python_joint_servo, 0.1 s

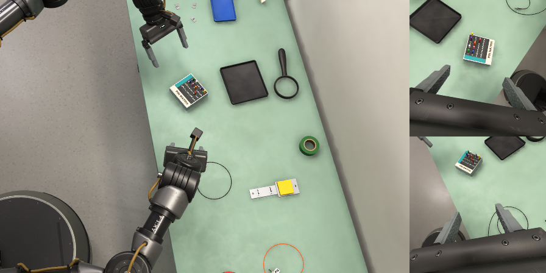R joints 90 11 -85 70 -58 6 -101, 655 42 164, 19 58 -79, 95 -31 0, 70. L joints 85 46 -80 57 -71 21 -139, 672 381 117, 27 -50 -82, -88 -47 0, 106. Torso joints 734. Camera 476 -463 1566, 16 35 -92, 98 -20 9
right.servo_j([1.573, 0.187, -1.479, 1.215, -1.020, 0.112, -1.771])
right.gripper.move(0.070)
left.servo_j([1.486, 0.800, -1.404, 0.988, -1.238, 0.364, -2.418])
left.gripper.move(0.106)
torso.move(0.734)

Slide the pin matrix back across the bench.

finish()
